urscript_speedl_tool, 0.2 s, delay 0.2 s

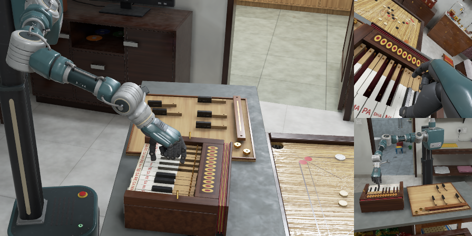R -6 803 1196, 4 100 3, 98 -4 -22, 47, tips 15 4 125, 18 88 126, 6 43 74, -10 40 66, -21 39 60. Base. Camera 960, 1 49 87, 100 -2 0

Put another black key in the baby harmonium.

speedl(in_tool([0.228, 0.022, 0.000, -0.04, -0.05, -0.05]), a=5)
rq_move(124)
set_thumb([0.000, 0.000, 0.000])
set_index([0.000, 0.000, 0.000])
set_middle([0.000, 0.000, 0.000])
set_ring([0.000, 0.000, 0.000])
set_little([0.000, 0.000, 0.000])
set_base([0.000, 0.000, 0.00])
